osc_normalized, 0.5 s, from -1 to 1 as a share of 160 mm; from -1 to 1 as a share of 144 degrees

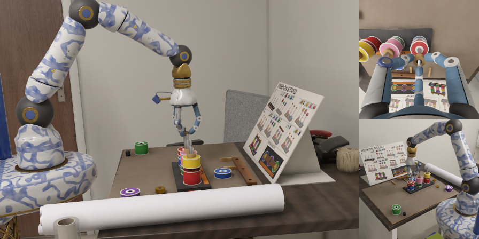R 525 -56 143, 0 -1 -100, 72 70 0, 24, tips 0 -20 145, 18 10 145, -17 9 145. Base. Camera 68 -1286 449, 33 92 -20, 94 -35 -5

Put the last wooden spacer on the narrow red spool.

[-0.003, 0.000, -0.130, 0.000, 0.000, 0.000, 0.87, 0.000, 0.000, 0.000, 0.000, 0.000, 0.000, 0.000, 0.000, 0.000, 0.000, 0.000, 0.000]
